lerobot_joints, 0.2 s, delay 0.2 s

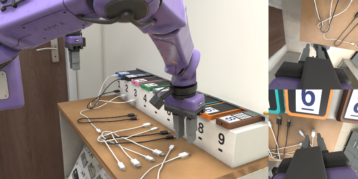R joints 124 52 37 108 -65 -62 45, 511 -276 64, 15 5 -99, 30 -96 0, 27. L joints 168 54 14 133 -42 -78 68, 371 271 173, 0 0 -100, 1 -100 0, 26. Torso joints 774. Base. Camera 73 -811 387, 45 85 -27, 88 -47 0
{"right_j1.pos": 123.6, "right_j2.pos": 52.3, "right_j3.pos": 37.2, "right_j4.pos": 107.7, "right_j5.pos": -65.0, "right_j6.pos": -61.9, "right_j7.pos": 44.8, "right_grip.pos": 29, "left_j1.pos": 167.7, "left_j2.pos": 53.9, "left_j3.pos": 13.6, "left_j4.pos": 133.2, "left_j5.pos": -41.6, "left_j6.pos": -77.7, "left_j7.pos": 68.0, "left_grip.pos": 28, "t1.pos": 774.3, "forward.pos": 0.0, "left.pos": 0.0, "turn_left.pos": 0.0}

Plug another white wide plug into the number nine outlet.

{"right_j1.pos": 123.0, "right_j2.pos": 51.0, "right_j3.pos": 35.3, "right_j4.pos": 108.3, "right_j5.pos": -67.7, "right_j6.pos": -59.3, "right_j7.pos": 52.5, "right_grip.pos": 29, "left_j1.pos": 167.8, "left_j2.pos": 53.9, "left_j3.pos": 13.5, "left_j4.pos": 133.2, "left_j5.pos": -41.6, "left_j6.pos": -77.7, "left_j7.pos": 68.0, "left_grip.pos": 28, "t1.pos": 774.2, "forward.pos": -0.1, "left.pos": 0.0, "turn_left.pos": 0.0}
